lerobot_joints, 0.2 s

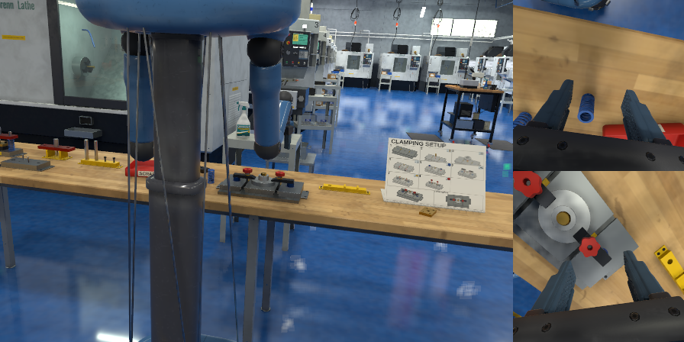R joints 2 15 109 0 -114 118, 533 -230 206, 18 -1 -98, 85 -50 16, 64. L joints 9 -4 119 0 -114 -9, 390 267 129, 0 0 -100, 0 100 0, 64. Torso joints 816. Base. Camera -1271 -473 600, 95 18 -27, 21 -98 5
{"right_j1.pos": 1.8, "right_j2.pos": 14.9, "right_j3.pos": 109.1, "right_j4.pos": 0.0, "right_j5.pos": -113.8, "right_j6.pos": 118.2, "right_grip.pos": 68, "left_j1.pos": 9.4, "left_j2.pos": -4.5, "left_j3.pos": 118.7, "left_j4.pos": -0.1, "left_j5.pos": -114.1, "left_j6.pos": -9.3, "left_grip.pos": 68, "t1.pos": 815.9, "forward.pos": 0.0, "left.pos": 0.0, "turn_left.pos": 0.0}

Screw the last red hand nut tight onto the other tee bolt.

{"done": true}
